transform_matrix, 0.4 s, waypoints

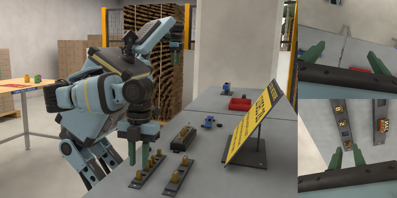R 452 -626 64, 1 0 -100, 100 -1 1, 27. L 303 309 289, 0 0 -100, 0 100 0, 110. Base. Camera 728 -1296 393, -34 92 -20, 94 35 1
right matrix: 0.012 1.000 0.006 0.452 1.000 -0.012 -0.001 -0.626 -0.001 0.006 -1.000 0.064; gripper: 0.027
left matrix: -1.000 0.000 0.000 0.303 0.000 1.000 -0.001 0.309 0.000 -0.001 -1.000 0.289; gripper: 0.110
base: 0.000 0.000 0.000

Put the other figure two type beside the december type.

right matrix: 0.013 1.000 0.006 0.453 1.000 -0.013 -0.004 -0.626 -0.004 0.006 -1.000 0.035
left matrix: -1.000 -0.001 0.000 0.303 -0.001 1.000 0.000 0.309 0.000 0.000 -1.000 0.289
